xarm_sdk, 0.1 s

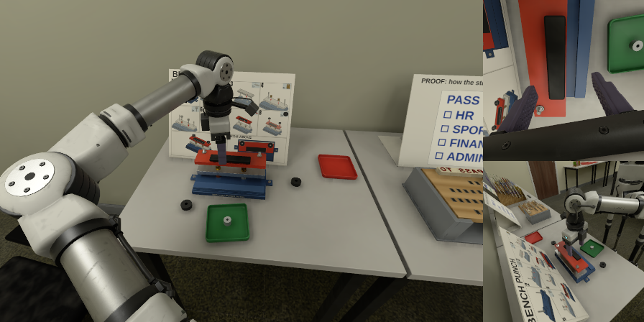R 749 102 132, 0 -1 -100, -98 -21 0, 74. Base. Head 5 40. Camera 255 7 515, 76 6 -64, 8 -100 0
arm.set_servo_cartesian([749.4, 102.5, 131.6, 179.9, -0.4, -77.9])
arm.set_gripper_position(569)
base.move(0.0, 0.0, 0.0)
head.move(4.6, 40.0)

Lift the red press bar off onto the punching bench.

arm.set_servo_cartesian([772.0, 82.2, 121.6, 180.4, -0.4, -89.9])
base.move(0.0, 0.1, 0.0)
head.move(4.5, 40.0)
